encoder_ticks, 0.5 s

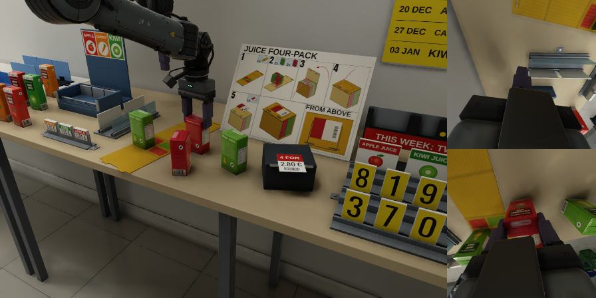R joints -10 17 -42 92 -18 -73 16, 233 -79 97, 0 0 -100, 72 -69 0, 61. L joints -42 25 -11 122 -34 -72 13, 143 225 181, 0 1 -100, -72 -69 -1, 0. Torso joints 774. Base. Camera 181 -948 458, 13 88 -46, 99 -14 1
1931,2236,1570,3100,1840,1219,2228,61,1573,2338,1917,3432,1656,1230,2195,0,774,0,0,2048

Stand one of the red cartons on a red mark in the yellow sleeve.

1929,2249,1465,3160,1906,1172,2279,59,1573,2337,1918,3432,1655,1230,2195,0,774,0,0,2048
